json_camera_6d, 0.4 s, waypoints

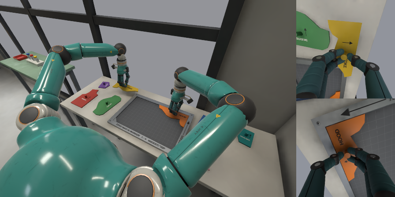R 159 73 770, 0 79 61, -70 43 -56, 7, tips 0 -13 145, 12 12 146, -12 11 146. L -158 -97 913, 2 79 61, 46 -55 69, 4, tips 0 11 145, 12 -11 147, -12 -8 146. Base. Camera 597, -2 -75 -66
{"right": {"position": [0.159, 0.073, 0.770], "rotation": [0.709, 0.430, -0.559, -0.705, 0.430, -0.564], "gripper": 0.007, "thumb": [0.000, -0.013, 0.145], "index": [0.012, 0.012, 0.146], "middle": [-0.012, 0.011, 0.146]}, "left": {"position": [-0.158, -0.097, 0.913], "rotation": [-0.886, -0.273, 0.374, 0.463, -0.551, 0.694], "gripper": 0.004, "thumb": [0.000, 0.011, 0.145], "index": [0.012, -0.011, 0.147], "middle": [-0.012, -0.008, 0.146]}, "base": [0.000, 0.000, 0.000]}

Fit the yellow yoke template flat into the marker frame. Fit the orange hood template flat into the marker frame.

{"right": {"position": [0.159, 0.059, 0.754], "rotation": [0.709, 0.430, -0.559, -0.705, 0.429, -0.565], "gripper": 0.045, "thumb": [0.000, -0.030, 0.146], "index": [0.012, 0.030, 0.146], "middle": [-0.012, 0.033, 0.146]}, "left": {"position": [-0.069, -0.046, 0.848], "rotation": [-0.877, -0.248, 0.412, 0.480, -0.511, 0.714], "gripper": 0.000, "thumb": [0.000, 0.009, 0.144], "index": [0.012, -0.008, 0.146], "middle": [-0.012, -0.009, 0.146]}, "base": [0.000, 0.000, 0.000]}
